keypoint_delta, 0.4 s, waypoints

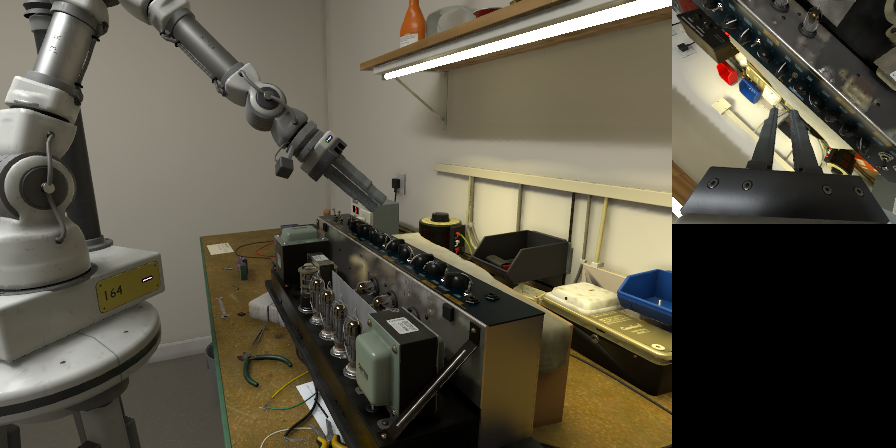R 64 126 699, 75 66 -4, -47 57 67, 17. Camera 404, -1 23 97, 100 3 0

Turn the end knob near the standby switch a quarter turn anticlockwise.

R491497593462546523439541498
